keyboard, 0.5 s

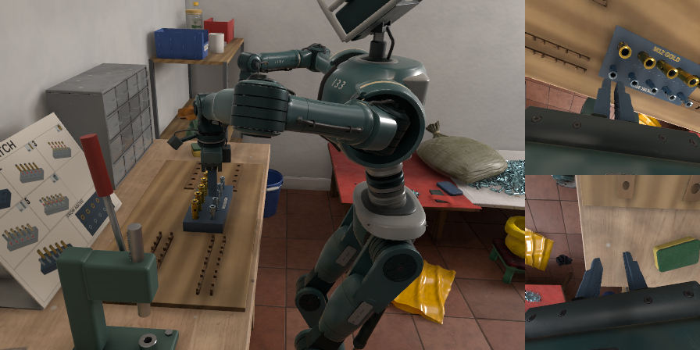R -38 465 1409, -1 100 -1, -98 -1 -20, 32. L -109 476 925, 1 100 0, -10 0 99, 8. Base. Camera 598, 1 42 91, 100 -3 0

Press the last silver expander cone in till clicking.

L> d3 r32 w3 q55 z52
